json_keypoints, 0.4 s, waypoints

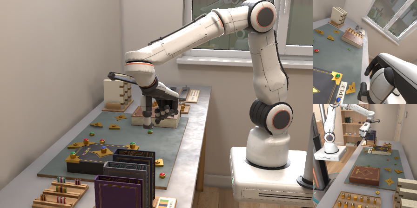R 466 73 964, -1 -3 -100, -34 -94 3, 13, tips 24 42 155, 25 91 157, 9 62 105, -14 57 94, -31 56 84. Base. Camera 297 1259 1423, 13 -95 -30, -99 -14 1
{"arm": {"points": [467.6, 76.6, 1083.7, 471.8, 88.4, 963.1, 460.3, 57.0, 964.3], "thumb": [24.3, 41.7, 154.6], "index": [24.8, 91.0, 156.5], "middle": [9.1, 61.8, 105.4], "ring": [-14.1, 57.0, 94.0], "little": [-30.6, 55.6, 84.4]}, "base": [0.0, 0.0, 0.000]}

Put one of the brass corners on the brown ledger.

{"arm": {"points": [467.4, 76.5, 982.4, 471.4, 88.1, 861.9, 460.1, 57.1, 863.1], "thumb": [24.8, 42.2, 154.1], "index": [24.9, 90.9, 156.1], "middle": [9.0, 61.8, 105.5], "ring": [-14.2, 56.7, 94.5], "little": [-29.9, 56.1, 84.6]}, "base": [-0.1, -0.2, 0.000]}
